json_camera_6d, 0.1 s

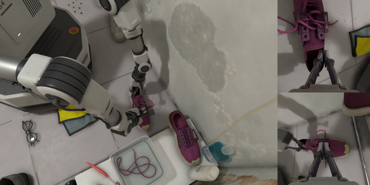R 19 90 860, 39 -17 91, 38 92 0, 2. L -37 6 962, -26 64 72, -93 2 -35, 4. Camera 947, 5 -40 -91
{"right": {"position": [0.019, 0.090, 0.860], "rotation": [0.838, -0.344, -0.424, 0.382, 0.924, 0.004], "gripper": 0.002}, "left": {"position": [-0.037, 0.006, 0.962], "rotation": [0.238, 0.768, -0.595, -0.935, 0.015, -0.355], "gripper": 0.004}}

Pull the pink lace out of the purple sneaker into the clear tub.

{"right": {"position": [0.013, 0.092, 0.854], "rotation": [0.838, -0.344, -0.423, 0.381, 0.924, 0.004], "gripper": 0.000}, "left": {"position": [-0.037, 0.006, 0.962], "rotation": [0.238, 0.767, -0.596, -0.935, 0.016, -0.353], "gripper": 0.000}}
